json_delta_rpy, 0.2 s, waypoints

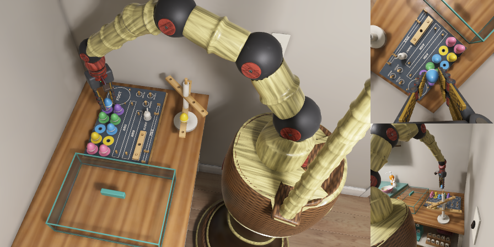R 729 -62 189, -1 0 -100, 60 80 0, 34. Base. Camera 147 593 1236, 19 -53 -83, -93 -35 1

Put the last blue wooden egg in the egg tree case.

{"arm": {"position": {"x": 28.6, "y": 29.2, "z": -35.7}, "rotation": {"roll": 0.1, "pitch": -0.4, "yaw": -7.0}, "grip": 0.18}, "base": {"forward": 0.1, "left": -0.1, "turn_left": 0.0}}
